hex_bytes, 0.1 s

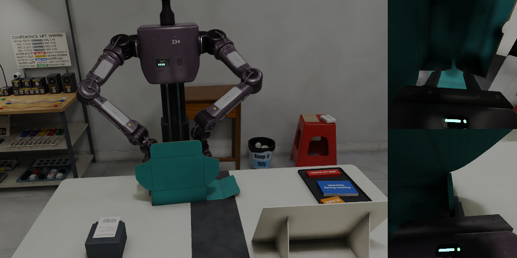R -220 811 1236, 5 88 -47, -99 0 -10, 8. L 3 762 1285, -1 100 0, -15 0 99, 55. Base. Camera 846, -2 38 92, 100 4 0

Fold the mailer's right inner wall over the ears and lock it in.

7E280A839800800800ED08008008008008008007E8800800800
